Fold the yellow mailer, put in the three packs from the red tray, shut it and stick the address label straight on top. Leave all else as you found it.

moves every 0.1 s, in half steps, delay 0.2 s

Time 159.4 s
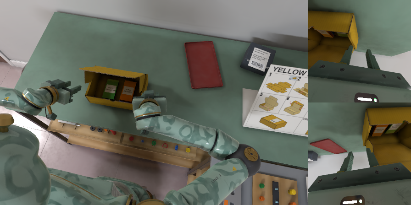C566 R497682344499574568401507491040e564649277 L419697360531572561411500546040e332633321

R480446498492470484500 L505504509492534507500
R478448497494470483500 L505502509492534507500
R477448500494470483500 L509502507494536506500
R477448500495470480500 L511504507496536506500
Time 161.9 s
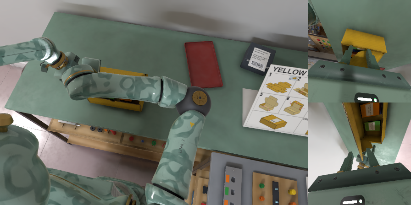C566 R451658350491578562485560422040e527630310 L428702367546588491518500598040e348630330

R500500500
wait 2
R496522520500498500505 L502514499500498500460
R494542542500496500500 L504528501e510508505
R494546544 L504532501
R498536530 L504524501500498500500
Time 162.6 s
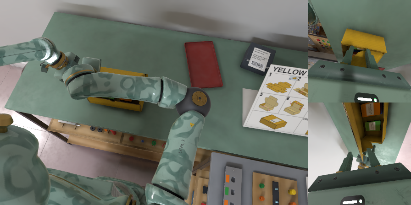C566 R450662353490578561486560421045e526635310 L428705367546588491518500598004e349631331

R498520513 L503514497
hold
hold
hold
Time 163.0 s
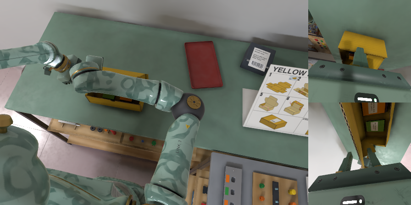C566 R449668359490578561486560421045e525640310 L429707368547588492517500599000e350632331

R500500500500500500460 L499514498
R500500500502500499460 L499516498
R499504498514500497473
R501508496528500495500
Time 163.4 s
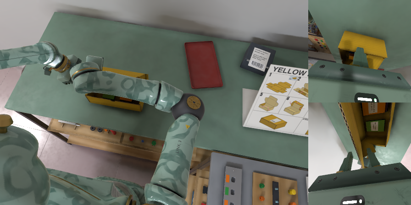C566 R449668359490578562486560421012e525640310 L429707368547588492517500599000e349633331

R500510494533500493500
R501512496533502493500
R501512497535502492500
R502512499535502492500
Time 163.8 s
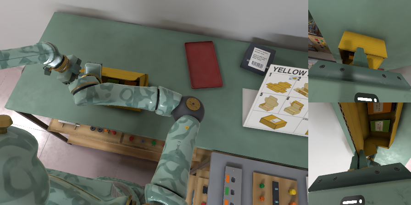C566 R449669357492567574489573433002e525643309 L429707368548588492517500599000e349633331

R502514499535502492500
R503514501535502492500
R503516501535502492500
R503516503535502492500
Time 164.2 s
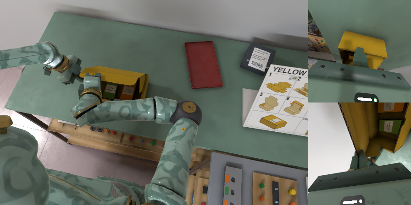C566 R448671355494542590493590457002e524651308 L429707368548588492517500599000e349633331

R503516503533502493500
R504516505533504493500e487520498
R504518505533504493500
R505516507533504493500
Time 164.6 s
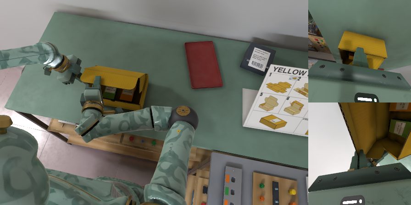C566 R448674354495517598497599483002e522656307 L429707368548588492517500599000e349633331

R505516507532504493500
R507518508532504493500
R507518508532504493500 L501516497
R507518508532504493500e479522495
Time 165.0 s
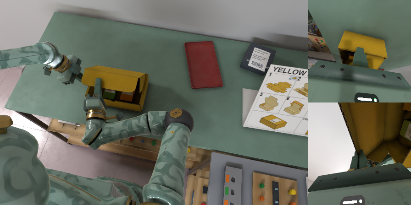C566 R448676354495490599501599510002e519661306 L429707368548588492517500599000e349633331

R508518510532504495500e477522495
R508516512532504495500e477524493
R508516512530504494500
R508516510528504495500
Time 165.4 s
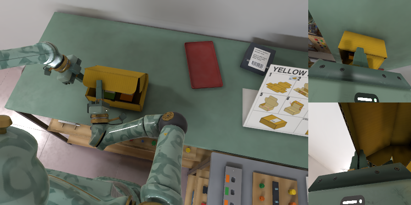C566 R448679355494463593506593537002e514665305 L429707368548588492517500599000e349633331

R507514508514504497500
R506508506503504501500
hold
hold
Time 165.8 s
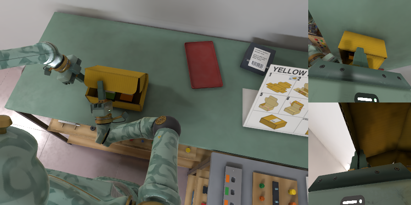C566 R448680355492447584509584554002e512669303 L429707368548588492517500599000e350633331

R507516508491504503540
R507526508484504503540
R505534507479502505532
R504538505473502507500
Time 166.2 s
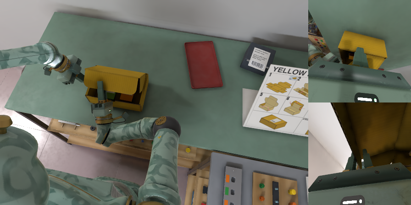C566 R448683356493451587508587549043e512669303 L429707368548588492517500599000e349633331

R502528499468502507500
R501518496464500506500e515486505
R500514494462500507500e518480509
R500512494462500507500
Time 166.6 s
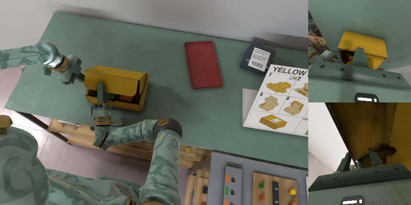C566 R448688355496472596505596528053e514669303 L429707368548588492517500599000e350633331

R500512494462500507500
R500512494462500507500
R500512494462500507500
R500514494462500507500e514484504
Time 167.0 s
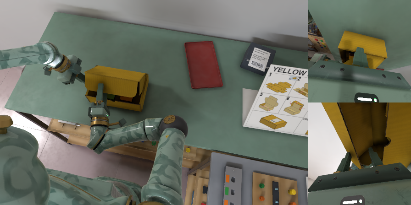C566 R448691353497499600500600501053e518666303 L429707368548588492517500599000e349633331

R498516494463500509500e512482504
R498518494465500508500e512484504
R498520494462498507500
R498520494462498507500
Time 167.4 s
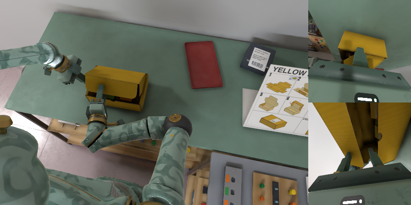C566 R448693351496525597495597475053e521664304 L429707368548588492517500599000e350633331

R498524494462500507500
R498528494462500507500
R499530496460500508500
R499530498462500507500e509478507
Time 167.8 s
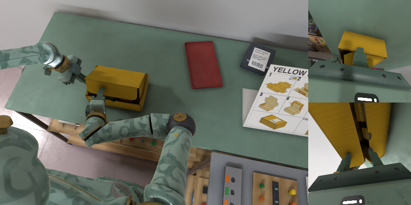C566 R447698349494550586491586450052e523662304 L429707368548588492517500599000e350633331

R500528500468500507500
R499524504478500503500
R501526502488500502500
R500530500
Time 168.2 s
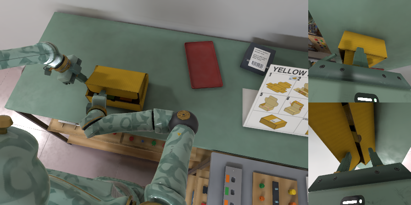C566 R447704347492567574488573432052e524659305 L429707368548588492517500599000e350633331

R500532500
R500528500497500499500
R501518502
R501508504
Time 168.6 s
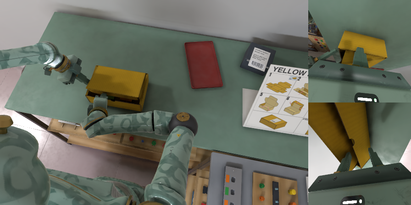C566 R447709346492569572488571431052e524662304 L429707368548588492517500599000e350633331

hold
hold
R504470494
R509436482
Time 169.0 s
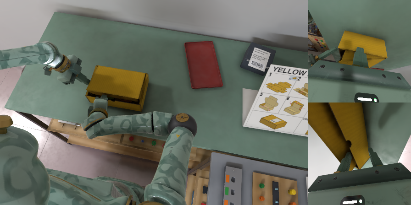C566 R447710346492569572488571430052e524663303 L429707368548588492517500599000e350633331

R510420492e515460512
R510420511e512452515
R510446535500500500500e512462511
R512482547
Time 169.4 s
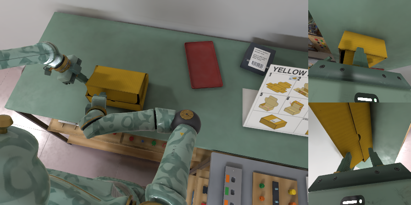C566 R449695344492569572488571430052e526655305 L429707368548588492517500599000e350633331

R509520533
R503546509
R499548496
R499540492
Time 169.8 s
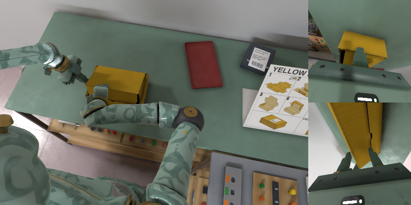C566 R450697350492569572488571430052e527655305 L429707368548588492517500599000e349633331

R499536492
R501536496
R501536497
R501534497 L499510498
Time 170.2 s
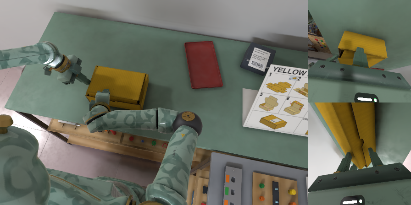C566 R450705349492569572488571431052e527660303 L429707368548588492517500599000e349633331

R499526498 L505476502502500506500
R500518500 L514442510505500507500
L540436530510498511500
R501498497e501492504 L560458549514494516500e581456525
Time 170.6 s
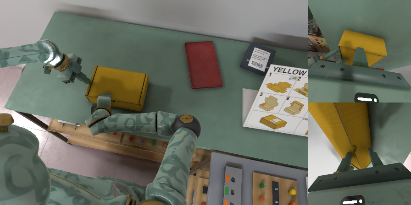C566 R450710349492569572488571431052e526663302 L430704368546589493517499599000e350631331

R504460499e506474511 L570474560517494519500
R509418501e513456512 L569478558519494517500
R539416501502504499500e537454502 L559482547516494516500
R572434505506506498500 L545486539515496512500
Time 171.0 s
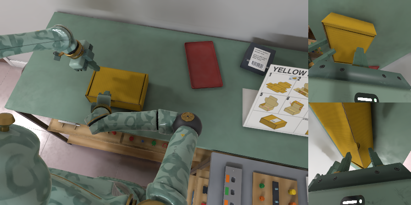C566 R451702349492569572488571430052e528658304 L444695381534594506514489598000e370621337

R596460507508508497500 L527494522508498506500
R607474509509508497500
R609478509509510495500
R611480508509510495500e578474443
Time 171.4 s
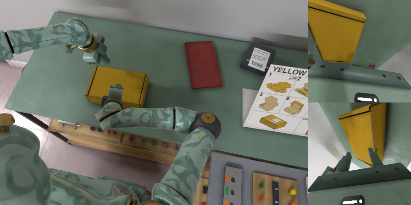C566 R470692350496565576485574435052e544652297 L451693386528595512513484598000e380620337

R608482507509508497500e573474436
R613480507509510497500e569474431
R613482509509512495500e560476430
R608486511508512493500e551480433
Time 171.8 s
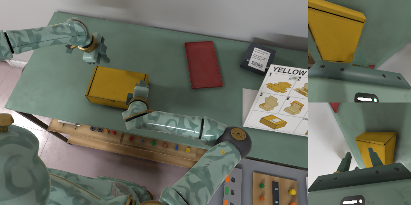C566 R495687352504560580483579441052e560646283 L451693386529595512512484598000e379620337

R610496519509518490500e533488450
R610506525508526487500
R612512531505532483500
R611514531505532483500
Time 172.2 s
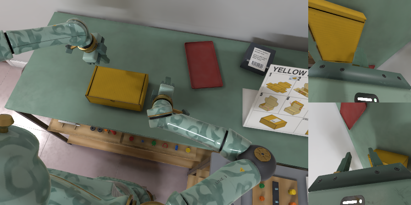C566 R519686356519555582481584449052e568643272 L451693386529595512512484598000e379620337

R611514531506532481500
R610514529506534481500e493508509
R610514529507534483500e490508514
R607514528507532483500e487512517
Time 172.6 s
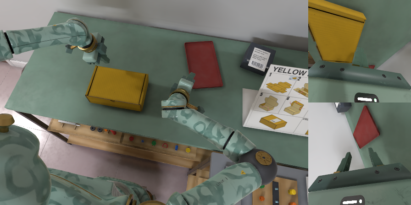C566 R543689364545547576480588457052e568645272 L451693386529595512512484598000e379620337

R607514528506534481500e483516523
R605512529507534483500e479516531
R605514527507532483500e475518532
R598512525505530483500e470518536
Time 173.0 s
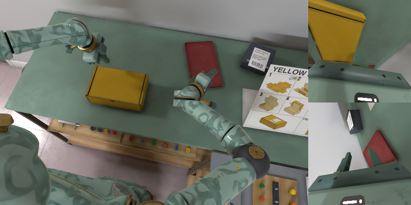C566 R564692370566537565482592465052e566647275 L451693386529595512512484598000e379620337

R586510521505528485500e466518537
R567508517504522488500e468516535
R537504508502512493500
R509500501
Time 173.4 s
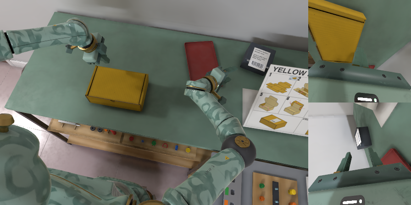C566 R587695376583525549487595473052e558651284 L451693386529595512512484598000e379620337

hold
hold
hold
hold
R497500499
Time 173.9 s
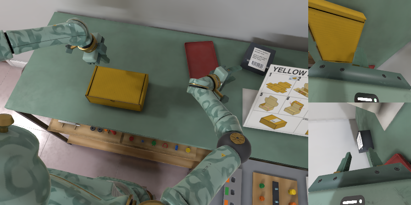C566 R588695376584524548487596474052e557652285 L451693386529595512512484598000e379620337

hold
R498500501
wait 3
B501499500
B505494500
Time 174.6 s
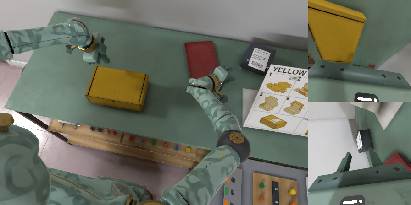C566 R588695376584525548487596474052e557652285 L451693386529595512512484598000e379620337

B509488500
L504500501501500502500 B513484500
B516481500
B517479501
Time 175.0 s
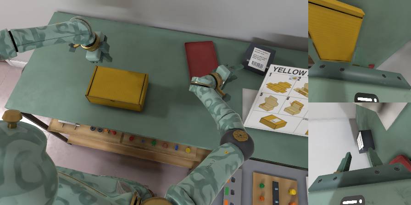C566 R593695379584525548487596474052e562652288 L456693389528595512513483598000e385620340

L500500500 B516479501
B515482500
B512486500
B507491500
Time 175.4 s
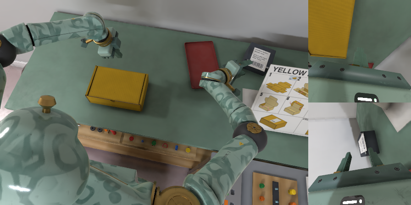C566 R602695384584525548487596473052e570652292 L465693394528595513512483598000e393620344

hold
hold
hold
hold
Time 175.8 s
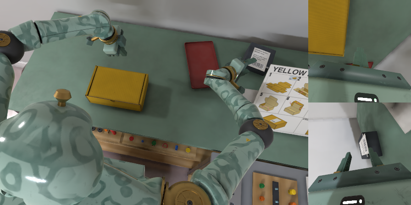C566 R605695386584524548487596474052e575652294 L468693396528595513512483598000e397620346

hold
hold
hold
hold
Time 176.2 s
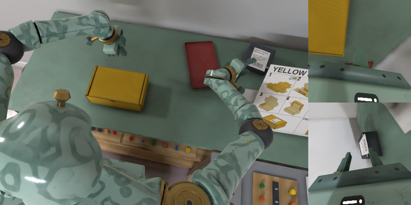C566 R606695386584525548487596473052e575652294 L468693396528595513512483598000e397620347

hold
R525524510500500500493
R550546521
R551540525
R541522522
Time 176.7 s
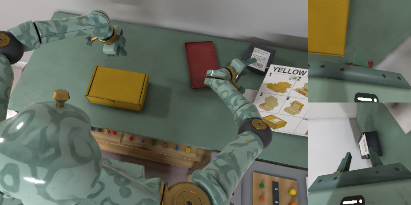C566 R609699388584525548487596473045e571654297 L468693396528595513512483598000e397620346

R523506511
R508500504
hold
hold
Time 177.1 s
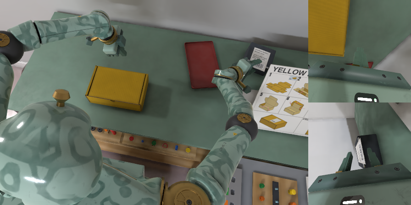C566 R617703392584525548487596473045e567656300 L468693396528595513512483598000e397620346

hold
hold
R501496497
hold
R501498497
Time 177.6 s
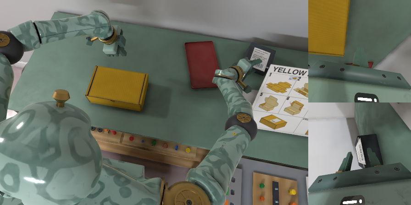C566 R617703392584525548487596473045e567656300 L468693396528595513512483598000e397620346

hold
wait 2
R499498498500500500460
R499498498500500500460
R500498500502500499463
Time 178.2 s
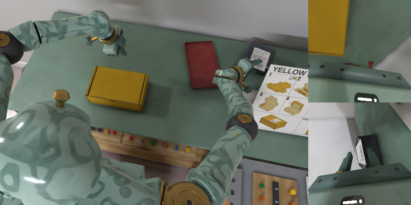C566 R617703391584525548487596473037e567656300 L468693396528595513512483598000e397620346

hold
hold
hold
R500494500
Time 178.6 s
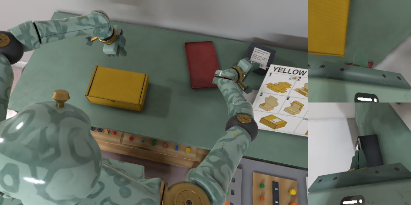C566 R617703391584524549488596474000e567656300 L468693396528595513512483598000e397620346

R501486502
R502480506
R503476509
R506472511
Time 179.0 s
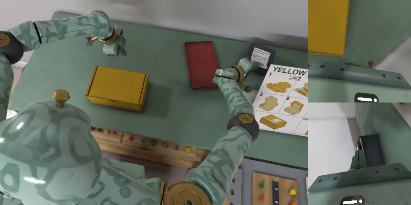C566 R617700392584524549488596474000e568655300 L468693396528595513512483598000e397620346

R506466513
R506462511
R503458509
R483452500e520468491
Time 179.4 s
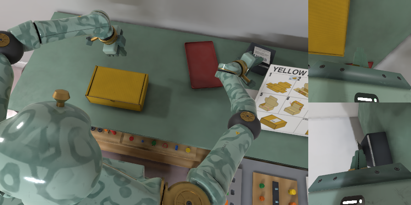C566 R618694395584524548488596474000e568652301 L468693396528595513512483598000e397620346

R446448485
R419446475
R410446472500500500500
R408452473
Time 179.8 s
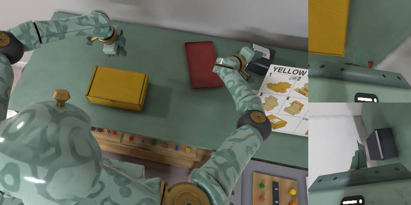C566 R608683392584524549487596474000e574646297 L468693396528595513512483598000e397620346

R404460474500498500500
R400474475e495504504
R395490477500496500500e486512513
R392504481500494500500e477522519
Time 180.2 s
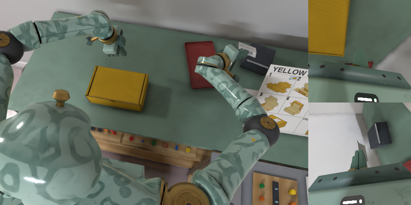C566 R588675386583525550488596474000e576646296 L468693396528595513512483598000e397620346

R396514481500494500500
R394518482500494500500
R392520482499494498500
R392520482499492498500e451544523
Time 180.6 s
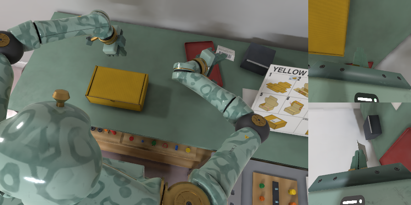C566 R565677382580525555489596473000e570652299 L468693396528595513512483598000e397620346

R392518482500492500500e448546520
R394518482500494500500e441550518
R392520481500494500500
R394518482500492500500
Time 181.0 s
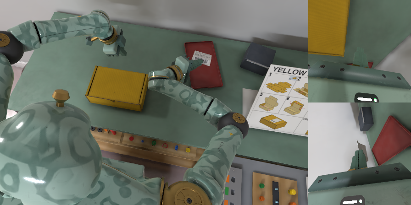C566 R541681378577524559491596472000e559663304 L468693396528595513512483598000e397620346

R395518484500492500500
R394518482499492498500e415564494
R396518481499492498500e411564487
R399518482500492500500e411554482
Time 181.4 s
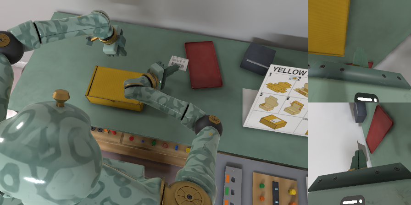C566 R517685374573525564492596472000e541676304 L468693396528595513512483598000e397620346

R399518482500492500500e411542482
R406516484500492500500e419532481
R419514486502492499500e430524482
R444510490502494499500e453514487
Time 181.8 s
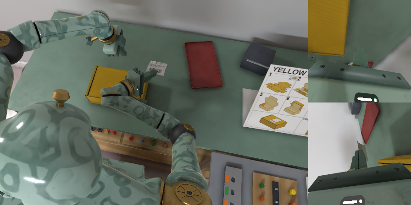C566 R496688371570525567494596471000e522686301 L468693396528595513512483598000e397620346

R475504494
hold
hold
hold
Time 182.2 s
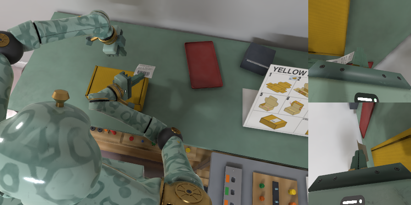C566 R488690369568524569494596472000e515688299 L468693396528595513512483598000e397620346

B498502500
B494509500
B488517500
B482525500
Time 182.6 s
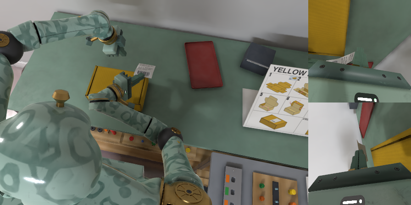C566 R487690369568525569494596472000e514688298 L467693395528595512512484598000e395620346

B477531500
B475533500
B475534500
B478531500
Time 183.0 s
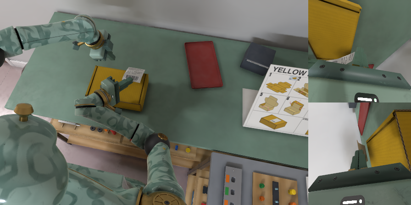C566 R472690362568524569495596472000e500688291 L452693388528595513512483598000e381620339

B482525500
B486518501
B493510501
hold
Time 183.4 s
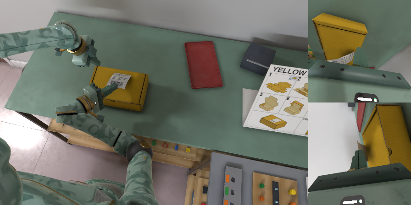C566 R460689356568524569495596472000e489688286 L440693383528595513512483598000e371620334

hold
hold
hold
hold
